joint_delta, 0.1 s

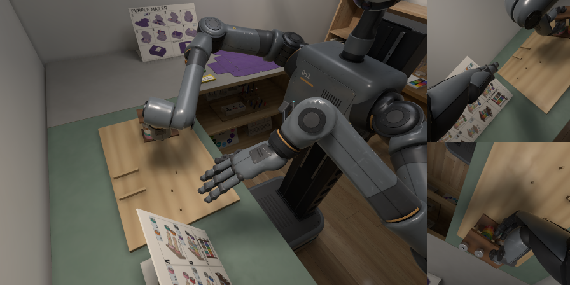R joints 94 45 -97 86 87 -104 -27, 582 -242 139, -10 -96 -28, 3 28 -96, 34, tips 17 22 123, 26 71 125, 6 72 125, -13 40 67. L joints 41 65 -22 139 64 -95 54, 484 154 218, -5 1 -100, -97 23 5, 28, tips 58 -104 74, 33 -143 96, 6 -153 102, -22 -144 97. Torso joints 572. Base. Camera 707 388 660, -34 -62 -71, -90 44 5

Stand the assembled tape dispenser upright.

R498499486513485510490501t500499500i500499500m500501499r500501500 L501500499500500500500499t501500500i500499500m500500500r500500500 B500500500
